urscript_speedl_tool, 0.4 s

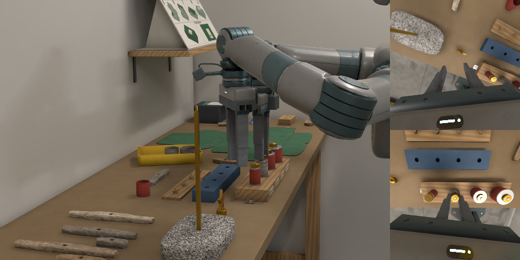R 168 397 1686, 0 100 0, 43 0 90, 25. L 89 347 1439, 0 100 0, -24 0 97, 55. Base. Camera 1290, 0 19 98, 100 2 0

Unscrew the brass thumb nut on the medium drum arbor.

speedl(in_tool([0.000, 0.001, 0.000, 0.01, -0.01, -1.99]), a=5) # right
rq_move(255) # right
speedl(in_tool([0.000, 0.000, 0.000, 0.00, 0.00, 0.00]), a=5) # left
rq_move(146) # left
set_base([0.000, 0.000, 0.000])
